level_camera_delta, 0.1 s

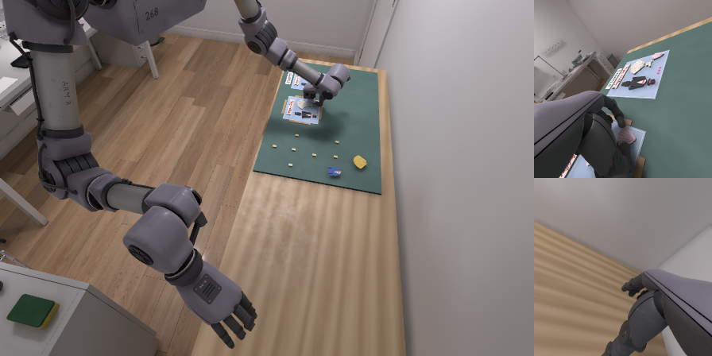R -64 614 161, 0 100 0, 84 0 -54, 96, tips 15 -12 123, 26 105 124, 5 106 125, -16 106 122, -40 102 103. L 232 824 1071, 0 100 1, 61 1 -79, 13, tips 15 -26 108, 22 -63 109, 5 -44 64, -12 -42 57, -28 -39 52. Base. Camera 1654, 2 79 61, 100 -3 0

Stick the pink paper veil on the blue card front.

R500500500t500500500 L500500500500500500503t500502500i500498500m500500500r500501501l500501501 B500500500
